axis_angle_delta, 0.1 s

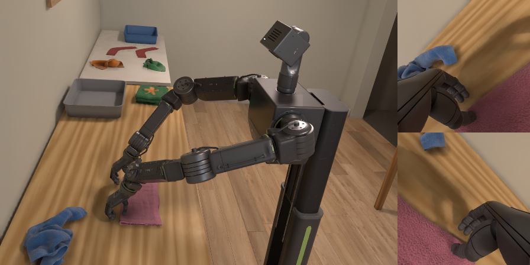R 610 -191 24, -16 -1 -99, 99 -2 -16, 23, tips 12 21 104, 18 57 105, 3 57 105, -11 58 102, -23 59 92. L 612 15 24, -15 0 -99, -99 1 15, 24, tips 12 -21 104, 18 -58 105, 3 -58 105, -11 -58 102, -24 -60 92. Base. Camera 551 1151 964, -16 -88 -46, -99 13 10

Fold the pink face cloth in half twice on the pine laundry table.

right position: 0.7 0.0 0.0; rotation: -0.01 -1.00 0.00 5.8; gripper: 2.9; thumb: 0.0 -0.4 0.0; index: 0.0 0.4 0.0; middle: 0.0 0.4 0.0; ring: 0.0 0.4 0.0; little: 0.0 0.4 0.0
left position: 0.6 0.0 0.0; rotation: -0.07 -1.00 0.00 5.2; gripper: 2.9; thumb: 0.0 0.4 0.0; index: 0.0 -0.4 0.0; middle: 0.0 -0.4 0.0; ring: 0.0 -0.4 0.0; little: 0.0 -0.4 0.0
base: 0.0 0.0 0.0
